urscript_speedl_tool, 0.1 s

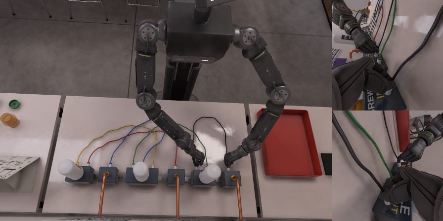R 253 1343 251, -2 79 -61, 100 0 -3, 0, tips 16 30 105, 14 46 105, 5 37 57, -8 34 50, -18 34 46. L 429 1341 249, -1 81 -58, 100 0 -2, 0, tips 17 -32 104, 14 -47 105, 6 -38 53, -9 -36 48, -18 -35 43. Base. Camera 1381, 5 92 39, 100 -6 0

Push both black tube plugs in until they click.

speedl(in_tool([0.008, -0.002, -0.001, 0.00, 0.00, 0.00]), a=5) # right
rq_move(255) # right
set_thumb([0.002, -0.023, -0.001]) # right
set_index([-0.001, 0.031, 0.001]) # right
set_middle([0.000, 0.000, 0.010]) # right
set_ring([0.000, 0.000, 0.000]) # right
set_little([0.000, 0.000, 0.000]) # right
speedl(in_tool([0.000, 0.000, 0.000, 0.00, 0.00, 0.00]), a=5) # left
rq_move(255) # left
set_thumb([0.000, 0.000, 0.000]) # left
set_index([0.000, 0.000, 0.000]) # left
set_middle([0.000, 0.000, 0.000]) # left
set_ring([0.000, 0.000, 0.000]) # left
set_little([0.000, 0.000, 0.000]) # left
set_base([0.000, 0.000, 0.00])
